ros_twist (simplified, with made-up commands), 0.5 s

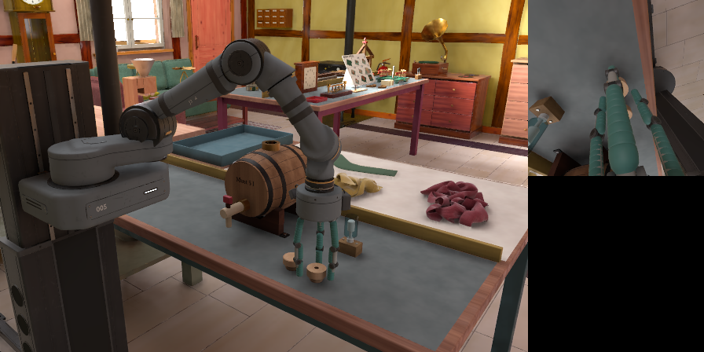R 501 299 832, 1 0 -100, 41 -91 1, 66. Base. Camera 993 -514 1382, -59 74 -32, 78 62 0

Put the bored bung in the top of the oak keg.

twist: {linear: {x: 0.000, y: 0.000, z: 0.000}, angular: {x: 0.00, y: 0.00, z: 0.00}}
gripper: {position: 0.014}
cmd_vel: {linear: {x: 0.000, y: 0.000}, angular: {z: 0.000}}
